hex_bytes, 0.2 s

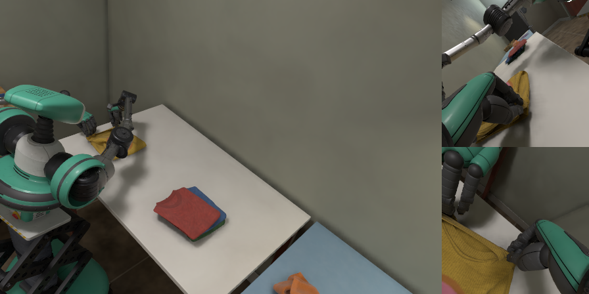R -362 1159 1539, 9 99 -8, -78 12 62, 0, tips 16 38 125, 22 53 127, 4 52 125, -13 49 122, -29 51 110. L -468 1155 1414, 40 89 -23, -70 46 55, 0, tips 16 -41 125, 22 -52 126, 4 -48 125, -13 -49 122, -29 -51 110. Base. Camera 1197, 11 61 78, 98 -18 0

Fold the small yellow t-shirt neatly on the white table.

7FF8157F77E07FD800A777CD5A28A980F9AE8447F89258247F29338077FD9007FD7FE8147F17E27FD800A6C7CEA628B481164685B7F96B982C7F26DA8018156CF7F7800800800
